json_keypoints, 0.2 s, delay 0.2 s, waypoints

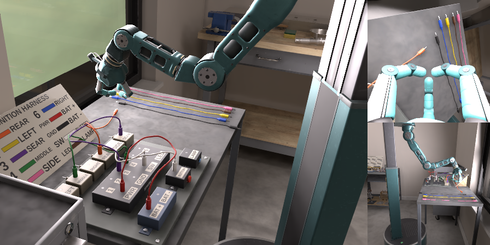R 521 -279 900, -13 -50 -85, -94 -21 27, 14, tips 0 -15 137, 13 8 137, -13 8 136. Base. Camera 434 888 1397, -11 -88 -46, -99 9 6
{"arm": {"points": [536.5, -218.6, 1002.6, 536.9, -275.4, 895.5, 504.8, -282.5, 904.6], "thumb": [0.0, -15.4, 136.6], "index": [13.3, 7.7, 136.7], "middle": [-13.3, 7.7, 136.2]}, "base": [0.0, 0.0, 0.000]}

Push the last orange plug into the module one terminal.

{"arm": {"points": [535.5, -218.0, 991.4, 536.9, -274.9, 884.3, 504.4, -282.1, 893.3], "thumb": [0.0, -15.4, 136.8], "index": [13.4, 7.3, 136.8], "middle": [-12.8, 7.4, 136.1]}, "base": [0.0, 0.0, -0.001]}
